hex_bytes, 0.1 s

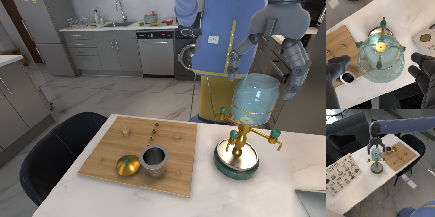R 241 213 390, 0 100 0, 71 0 -70, 124, tips 0 -74 177, 15 72 178, -15 72 178. Base. Camera 1343, -4 59 81, 100 7 0

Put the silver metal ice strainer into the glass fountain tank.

7F97EE74E7D07C17192FD800800800800800800800800800800800800
